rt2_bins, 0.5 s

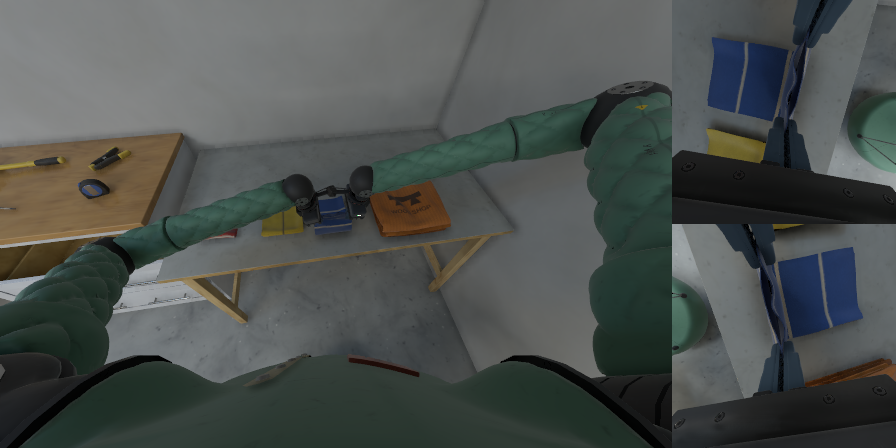R 655 -44 920, 21 18 -96, 96 16 24, 3. L 638 60 920, 26 -22 -94, -96 -16 -23, 3. Base. Head 0 53. Camera 138 1 1554, 60 0 -80, 0 -100 0

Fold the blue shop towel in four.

0 162 133 135 118 188 127 255 162 134 135 118 189 126 255 128 128 128 128 128
